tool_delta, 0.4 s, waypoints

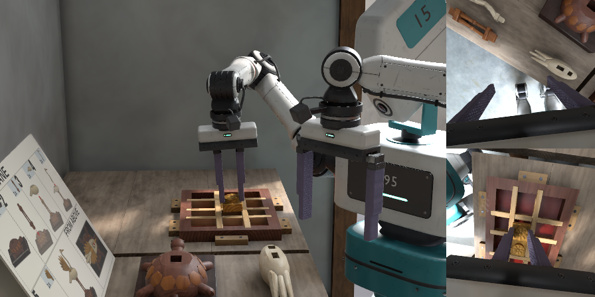R 16 496 1571, 6 100 6, -100 6 -3, 32. L 187 406 1138, 0 100 0, -67 0 74, 128. Base. Camera 1342, 0 24 97, 100 1 0

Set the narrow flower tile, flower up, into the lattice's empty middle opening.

R502501508499499500468 L500500500 B500500500
